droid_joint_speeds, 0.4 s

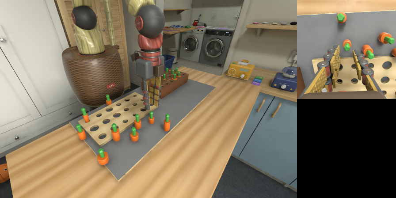R joints 5 13 54 69 1 45 -8, 623 -50 116, -1 1 -100, 5 -100 -1, 29. Torso joints 263. Camera 933 -354 419, -61 57 -55, 69 72 -2

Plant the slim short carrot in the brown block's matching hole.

[0.01, 0.03, 0.00, -0.02, 0.00, -0.01, -0.01, 0.78, 0.000]
